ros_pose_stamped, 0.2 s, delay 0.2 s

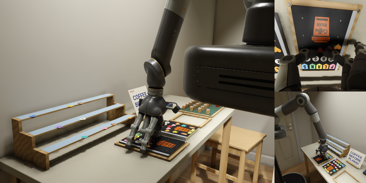R 521 -215 18, 2 6 -100, -18 98 5, 16, tips 0 -21 158, 30 112 167, 0 18 160, -30 112 166. Base. Camera -62 492 399, 67 -71 -21, -73 -69 2
pose: {position: {x: 0.5207, y: -0.2147, z: 0.0185}, orientation: {x: -0.090, y: 0.996, z: 0.028, w: 0.011}}
gripper: {position: 0.0163}
thumb: {thumb_x: 0.0000, thumb_y: -0.0214, thumb_z: 0.1577}
index: {index_x: 0.0303, index_y: 0.1119, index_z: 0.1667}
middle: {middle_x: 0.0000, middle_y: 0.0182, middle_z: 0.1603}
ring: {ring_x: -0.0303, ring_y: 0.1124, ring_z: 0.1661}
base: {forward: 0.0000, left: 0.0000, turn_left: 0.000}

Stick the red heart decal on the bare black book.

pose: {position: {x: 0.5205, y: -0.2145, z: 0.0181}, orientation: {x: -0.089, y: 0.996, z: 0.028, w: 0.011}}
gripper: {position: 0.0177}
thumb: {thumb_x: 0.0000, thumb_y: -0.0234, thumb_z: 0.1577}
middle: {middle_x: 0.0000, middle_y: 0.0202, middle_z: 0.1603}
ring: {ring_x: -0.0303, ring_y: 0.1118, ring_z: 0.1667}
